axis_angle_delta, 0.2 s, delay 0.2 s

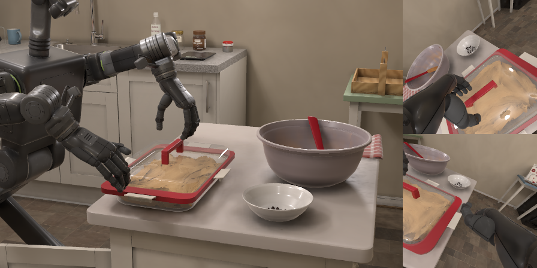R 562 -369 114, -4 30 -95, 99 13 0, 0, tips 62 86 73, 21 93 125, 4 93 125, -12 94 122, -30 104 102. L 569 -79 154, -22 -6 -97, -97 -4 23, 59, tips 15 -10 124, 21 -84 126, 4 -84 126, -12 -84 122, -28 -88 109. Base. Camera 1304 -1358 573, -43 86 -28, 89 45 0

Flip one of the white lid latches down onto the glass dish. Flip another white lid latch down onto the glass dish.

right position: -0.3 2.9 -0.7; rotation: 0.95 0.31 -0.01 1.0; thumb: 0.1 0.1 0.0; index: 0.0 0.0 0.0; middle: 0.0 -0.1 0.0; ring: 0.0 0.0 0.0; little: 0.0 0.0 0.0
left position: -3.8 10.4 -0.4; rotation: -0.44 -0.81 0.39 9.2; gripper: 9.6; thumb: 0.0 2.3 -0.2; index: 0.0 -2.0 -0.1; middle: 0.0 -2.2 0.0; ring: 0.0 -2.3 -0.1; little: 0.0 -1.6 -0.7
base: 0.0 0.0 0.0
